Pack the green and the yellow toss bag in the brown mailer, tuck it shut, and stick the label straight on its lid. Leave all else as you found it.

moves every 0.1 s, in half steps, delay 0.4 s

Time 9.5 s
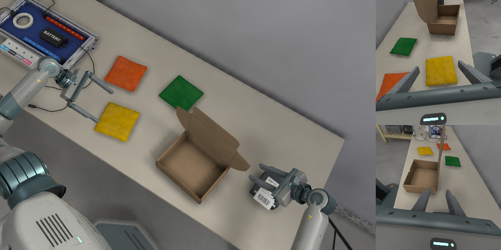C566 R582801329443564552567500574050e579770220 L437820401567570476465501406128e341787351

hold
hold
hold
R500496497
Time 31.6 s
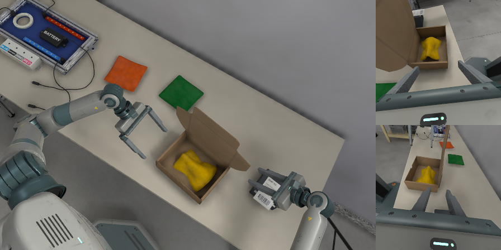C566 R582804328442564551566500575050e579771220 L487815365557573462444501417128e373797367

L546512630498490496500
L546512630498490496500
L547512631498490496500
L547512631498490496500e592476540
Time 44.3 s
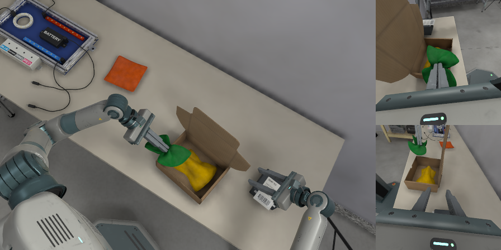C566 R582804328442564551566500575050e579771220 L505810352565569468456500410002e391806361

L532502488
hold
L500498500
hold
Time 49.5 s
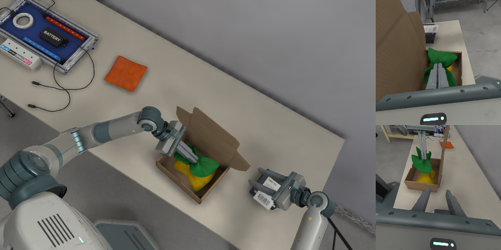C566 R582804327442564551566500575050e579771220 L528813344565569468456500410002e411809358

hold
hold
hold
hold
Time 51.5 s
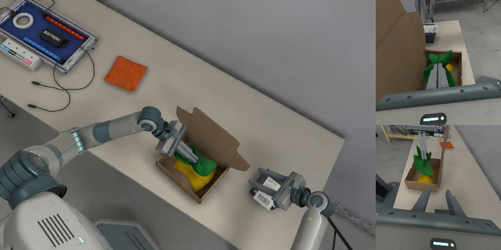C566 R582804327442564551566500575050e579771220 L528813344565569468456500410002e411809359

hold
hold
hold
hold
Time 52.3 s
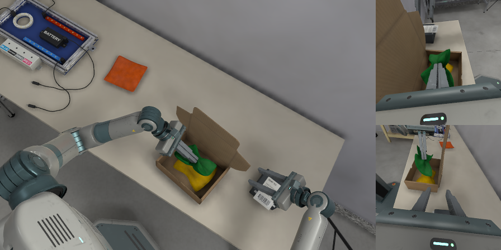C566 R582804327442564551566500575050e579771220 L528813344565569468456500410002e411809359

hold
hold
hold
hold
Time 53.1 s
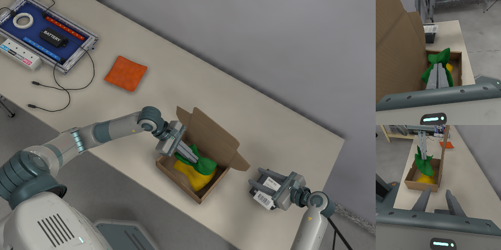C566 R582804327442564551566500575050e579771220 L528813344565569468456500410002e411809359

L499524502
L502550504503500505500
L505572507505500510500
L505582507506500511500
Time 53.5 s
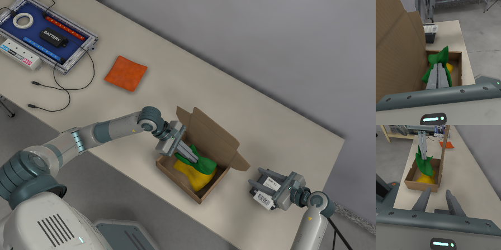C566 R582804327442564551566500575050e579771220 L528813344565569468456500410002e411809359

L505580507505500510500
L503568505503500508500
L502552504503500505500
L500538503e508508488
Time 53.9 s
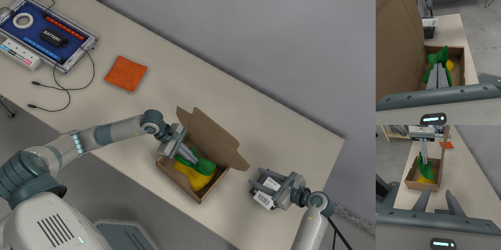C566 R582804327442564551566500575050e579771220 L529823345562572470456500410002e411810357

L499526502502500504500e506506490
hold
L497512500502498504540
L497508500503498503540
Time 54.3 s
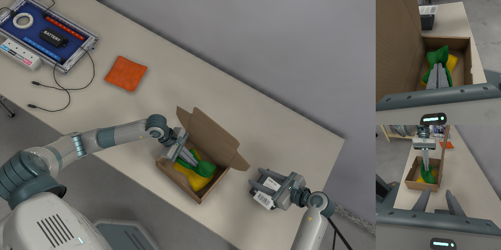C566 R582804327442564551566500575050e579771220 L530834346559575471456500410002e411812354

L498508499502500501540
L499502502502500501540
L499500502500500500540
L497498500500498500514
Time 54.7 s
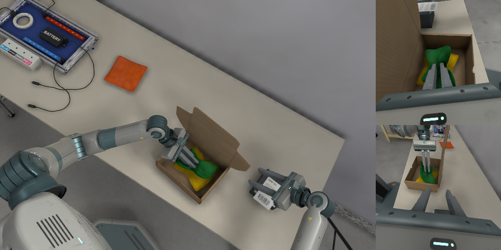C566 R582804327442564551566500575050e579771220 L530836346558576471456500410043e411812353

L497496500
L497486500
L496472499500500497500
L491446498497500495500
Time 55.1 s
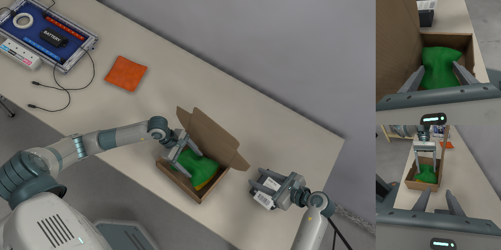C566 R582804327442564551566500575050e579771220 L530837346558577471456500410096e411812353

L484424500497502492460
L470414513495504490460
L452418530495508490463
L431432551495512493500e449468549
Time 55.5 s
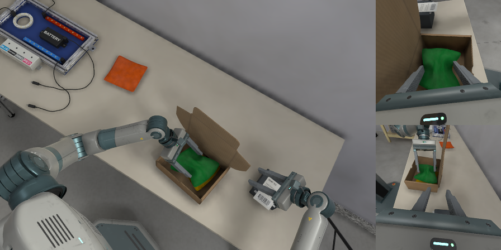C566 R582804327442564551566500575050e579771220 L530834346558576472456500410096e411812354

L417444568497516495500e436462553
L406454577498516496500e427456553
L402456582498518496500e424450553
L399458582497518497500e427448550
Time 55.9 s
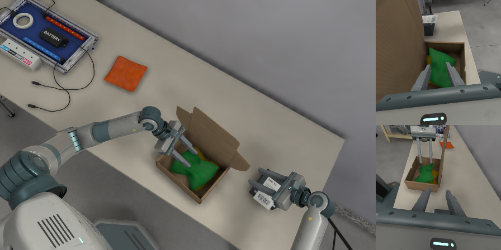C566 R582804327442564551566500575050e579771220 L524820349561572468454500411050e408809359

L401458583497518497500e434446546
L406460583497518497500e440446541
L418460582497516497500e456450538
L448466584497512497500
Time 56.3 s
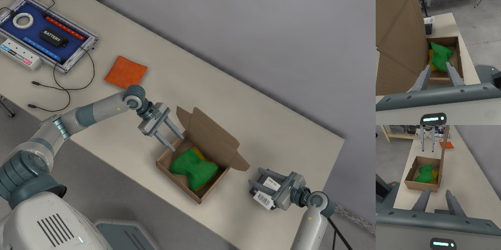C566 R582804328442564551566500575050e579771220 L508812362560570461445500416050e395802368

L485474588495508496500
L527484587495504496500
L554492584497500495500
L558496567498498496500
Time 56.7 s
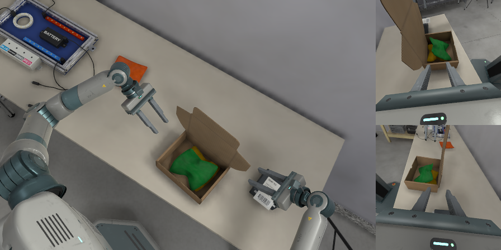C566 R582804328442564551566500575050e579771220 L493806377557568454437500422050e384793375

L544498547498498496500
L524498524
hold
hold
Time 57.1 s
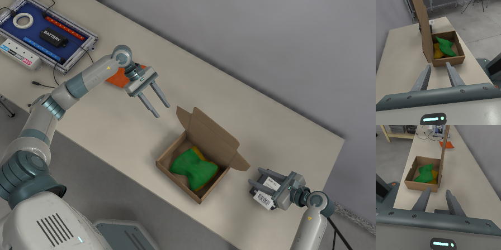C566 R582804328442564551566500575050e579771220 L497803392557565451435499424050e389788381

hold
hold
hold
hold
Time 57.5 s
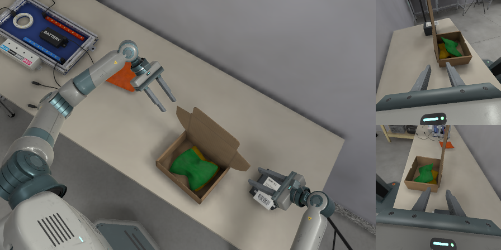C566 R582804328442564551566500575050e579771220 L502803397559564450435500424050e396786383

L500498497
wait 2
L489500485502498501476
L477502472503496503500e475512486
L457506446505492507500e446518474
L445508426505488507500e425522464
L457514409506484508500e426526460
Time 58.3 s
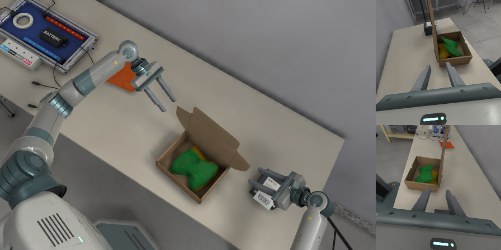C566 R582804328442564551566500575050e579771220 L502803397559564451436500423050e396787383

L485520405505480507500e450532457
L529526403505478507500e496542459
L565532408503476505500e534550458
L589534407502474504500e564558455
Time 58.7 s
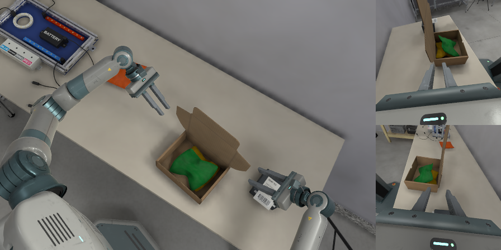C566 R582804328442564551566500575050e579771220 L495805388559568456440500420026e384790378

L597534410500472503500e577560451
L596534411502474504500e585562445
L591538417503476503500
L579548431503480503500
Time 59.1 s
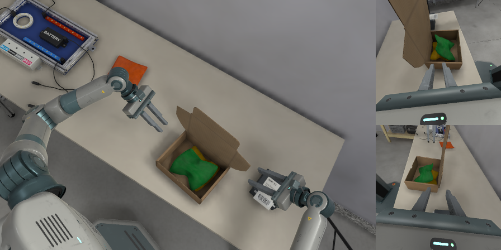C566 R582804328442564551566501575050e579771220 L500810372561571466452500413026e386798370

L564560447502486501500
L546568469500492500500
L534572485
L524566500
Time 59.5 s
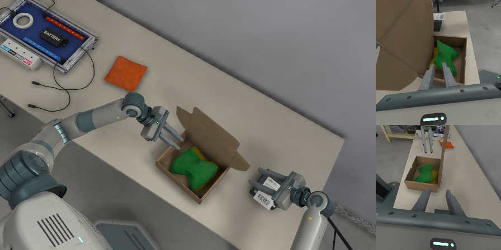C566 R582804328442564551566500575050e579771220 L515816359564573475464500407026e397806363

L518556507
L514548512
L511542512
L508530509
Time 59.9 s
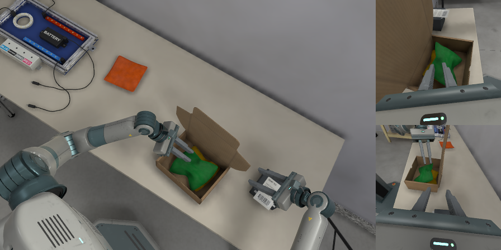C566 R582804327442564551566500575050e579771220 L525827352565573480470500405026e404812355

L503516505502498501524
L496492502
L490466499502500501500
L480436501e503490521
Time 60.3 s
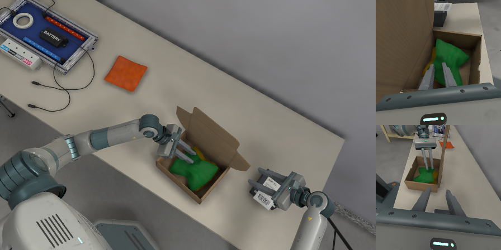C566 R582803327442564551566500575050e579771220 L528836354565573480470500405026e404813353

L471414506500504500500e499482531
L455408522500508497500
L436414534500516497500
L416428551498522496500
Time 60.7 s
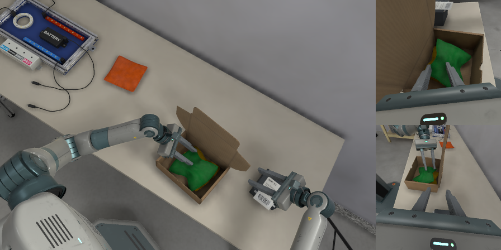C566 R582804327442564551566500575050e579771220 L528835354565573480471500404048e404813353

L402438563498528496500
L396446571497532495500e424438563
L394448572497534495500e429436557
L399452574497534495500e438438550
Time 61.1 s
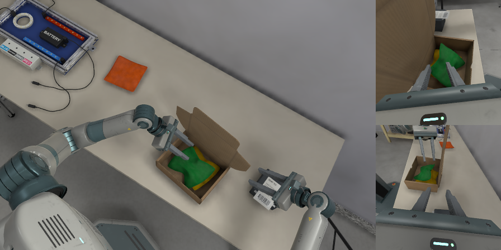C566 R583804327442564551566500575050e579771220 L520819358564573476465500406050e399806363

L407452576497532495500e454440547
L436460580495526496500e484450542
L473468583495520496500e521462540
L520480587494512495500e561476537
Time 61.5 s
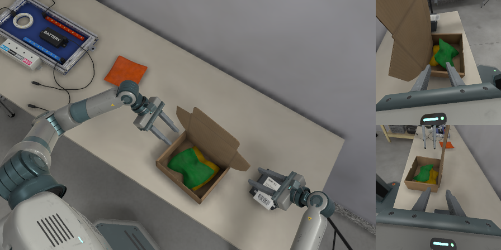C566 R582804328442564551566500575050e579771220 L502810370561570463448500414050e385795373

L551490584495504493500
L559496570
L546498548498498499500
L526498525
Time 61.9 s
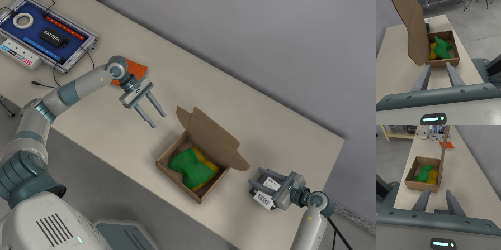C566 R582803328442564551566500575050e579771220 L492804383557568454437500422050e382789378

hold
L502498501501498498500
hold
hold
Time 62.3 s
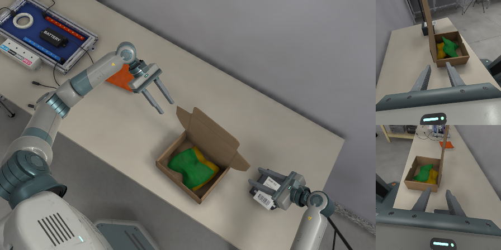C566 R582804328442564551566501575050e579771220 L501803396558564450435499424050e396786384

R492498506 L508500491
R483498514 L519500482
R464496529 L536498465
R449496540500498500460 L551496454500498500460
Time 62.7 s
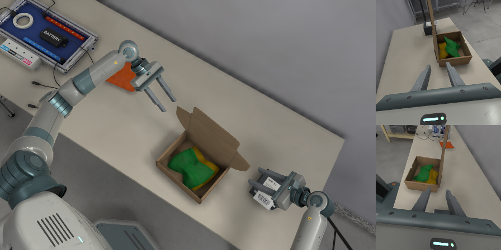C566 R582804328442564551566500575050e579771220 L502803397558564451436500423050e396786384

R449496540500500500460 L548498454500496500460
R459498528498506499475 L537498463502492501460
R472498510497518497500 L518498473503484503488e500518484
R477498499497528497500 L504498477503472505500e480522480
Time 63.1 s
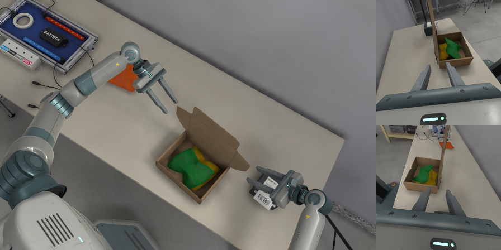C566 R580804330442564551567501575050e578771221 L505803395559564451436500423050e398787383

R481496489495538496500 L494498479503462505500e466524475
R482496487495544496500 L490498478503456505500
R481496489495546496500 L489496480503456505500
R479496490495546496500 L491498479503456505500
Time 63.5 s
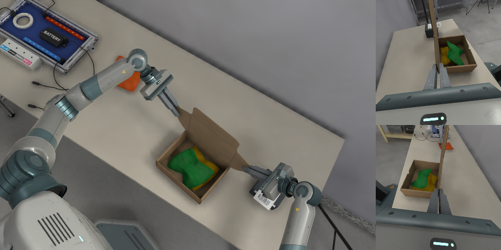C566 R573803336444565552569501573004e577773223 L512803389560565454439500421006e401789381

R481496491494546498500 L494498479502456507500
R480496493493548496500e488518477 L496498478502454507500
R478496494493548499500 L497496476501454508497
R478496494493548499500 L500498476501454508500
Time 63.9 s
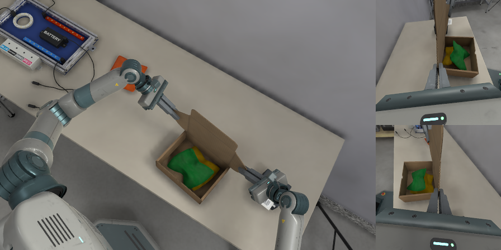C566 R570804334460568561584501554005e576776212 L511803385567569471460500408006e394793377

R478498494493548499500 L500496479499454507504
R479498497493546499500 L501498477499454507500
R477498499493546499500 L501498477499456507500e555534468
R479498500492546501500 L504498477499456507500
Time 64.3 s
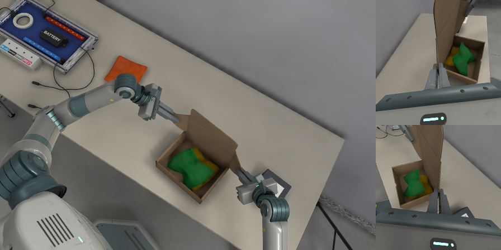C566 R566803333482572567597500525005e574779206 L510803382568573493490500401003e392798372

R477498502492546501500 L506498478499456507500
R479498503492544501505 L507498477499458507505e565514483
R475498505494532500500 L508498475498468506500e552502498
R475498505497520500509 L508498475499480504509e536492507
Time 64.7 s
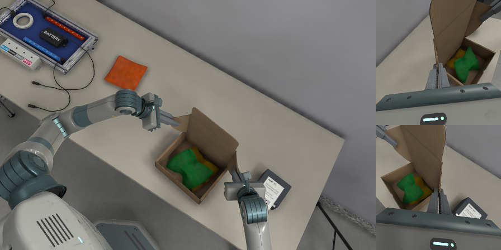C566 R563803332499575567600500501005e572782208 L510803379566575509514500401005e396802368

R472500508497506500500 L511498472500496503500e522490514
R471500509497496500510 L514498472502506501509e511486518
R471500512497486500500 L515498471500516500500
R471500512500480500509 L517498472498520499510
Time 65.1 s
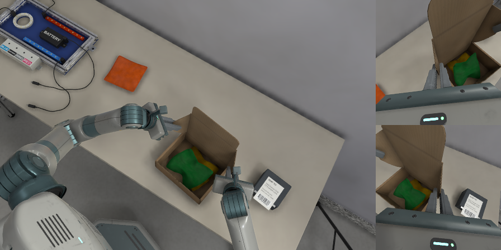C566 R560803333515577562597501475009e568787217 L511803375559577524538500407010e406805365

R473500513500474500500 L517498472498526499500
R474502512500472500506 L515498473500528500505
R475500513500470500500 L514498475500530500500
R480500511500472500500 L510500479500528500500
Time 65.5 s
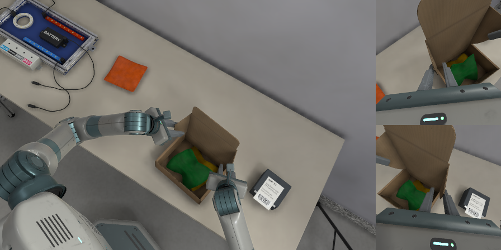C566 R555803334516578561597500475029e567788221 L513803371558578524538501408028e409803367

R488500505502478501500 L503498487498522499500
R497500495504482501506 L492498493498518496506
R508500475510478501500 L476498503499524492500
R518502458514470502500 L458500511500532484500
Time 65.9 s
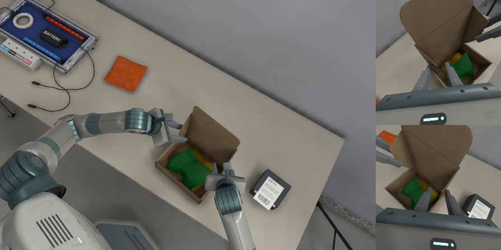C566 R550803336505578563600500491044e568786220 L516803367561578514522500403044e408801370

R528498450520464504500 L449496522500536479500
R534492452524462505500 L448492526497538473500
R538486456530462508500 L453486533495536469500
R544484462532464509500 L457484537494536468500
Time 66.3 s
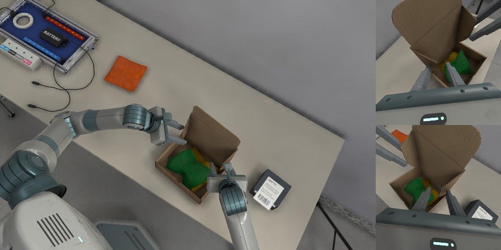C566 R550803335497576565600500504050e570785212 L514803366565576506509500400050e398799372

R547484464532466512500 L460482540494534468500
R548482470530466511500 L463482542494534468500e436472497
R547482483529466512500 L475482544494534468500
R545482497529464512503 L490482545491534468503
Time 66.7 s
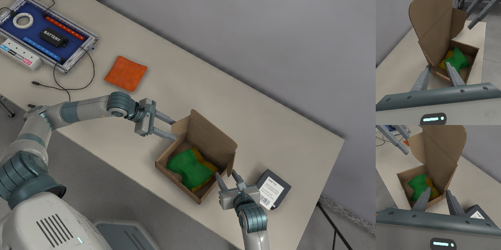C566 R556802327479565573596502526050e572780194 L506802371575565489487498401050e375792373

R544482517527464515500 L512482547488536471500
R543482532527462515500 L527482548488538474500
R541482544524462515500 L539482547487538475500
R539484547522464514503 L541484544488536477500
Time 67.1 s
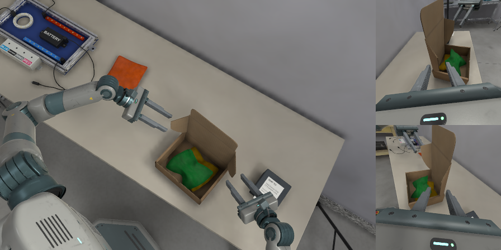C566 R565800323460550577589502546050e571780190 L500799379582550470467498406052e368788373

R530486539516472512503 L534486535492528482500
R520488526510480506500 L523488523495520488500
R509492511505490504500
hold
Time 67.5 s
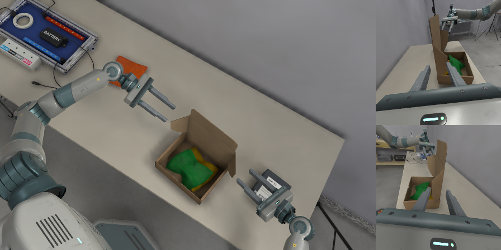C566 R572797327441535573578502562050e572782203 L504797387580536452449498414053e379791376

R498498496500500500500
hold
L500500500500500500500
R500500500
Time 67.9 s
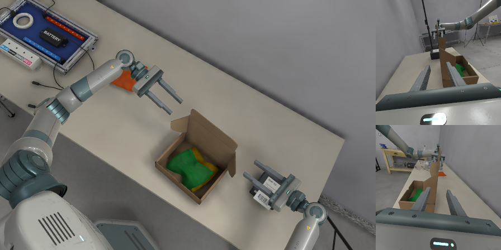C566 R576796333429526566568501573053e573780220 L509796392575526439437499423053e393791379

hold
R497498500 L500496497
R490496502501500498500 L504496490
R482498508 L509496481501500498500
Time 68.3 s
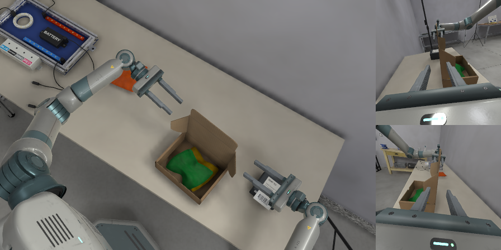C566 R576796333429526566568501573053e573780220 L509795392575526439437500422053e393791379

R464498519503498497500 L520498462503498497500
R448498529503498497500 L529498446505498497500
R437498530504498498500 L534500437
R435498523 L533500438
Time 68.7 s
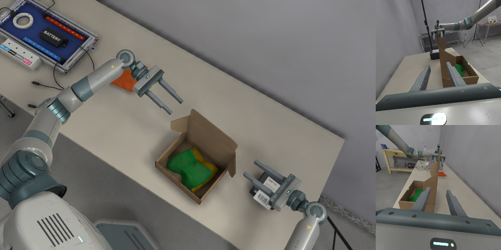C566 R576796334429526566568500573053e573780220 L509795391575526439437500423053e393791379

R439500521 L532498445
R443500522501500498500 L532498451501498498500
R451500513504500495500 L520500456504498495500
R456502499511500491500 L504502456509500489500
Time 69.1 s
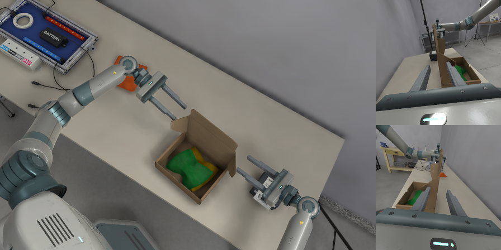C566 R569796338429526566567498574053e571782221 L513796384576526440437502422053e393793377

R460504479517500486500 L486504456516500485500
R461508466526500480500 L474508454524500479500e466530460
R462514459529500475500 L467512455529500475500
R463518457535500472500 L466518454533500471500
